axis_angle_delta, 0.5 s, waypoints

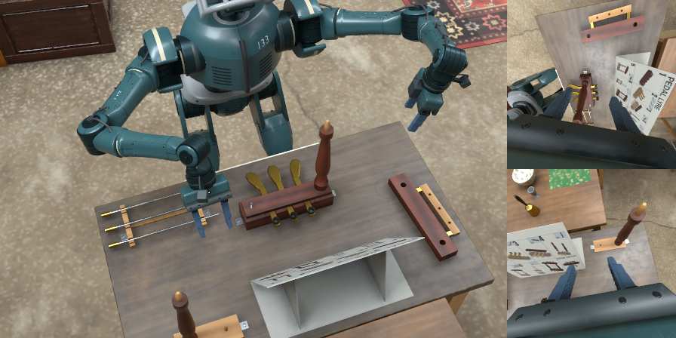R 587 -217 354, 50 4 -87, 6 -100 -1, 58. L 468 347 417, -8 -24 -97, 94 -34 0, 68. Base. Camera 1405 -355 1750, -56 16 -82, 31 95 -2

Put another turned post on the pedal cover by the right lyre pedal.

right position: 8.6 -12.0 -2.6; rotation: 0.01 -0.04 -1.00 13.8
left position: 0.0 0.0 0.0
